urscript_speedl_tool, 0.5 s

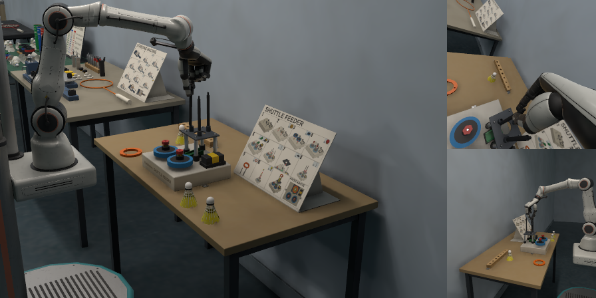R -129 548 2159, 0 100 -2, 37 1 93, 0, tips 23 49 176, 23 77 178, 9 63 91, -15 60 82, -31 59 74. Base. Camera 875, 0 35 94, 100 0 0

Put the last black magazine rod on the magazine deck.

speedl(in_tool([0.002, 0.006, -0.001, -0.10, 0.00, 0.00]), a=5)
rq_move(255)
set_thumb([0.000, 0.000, 0.000])
set_index([0.000, 0.000, 0.000])
set_middle([0.000, 0.000, 0.000])
set_ring([0.000, 0.000, 0.000])
set_little([0.000, 0.000, 0.000])
set_base([0.000, 0.000, 0.000])
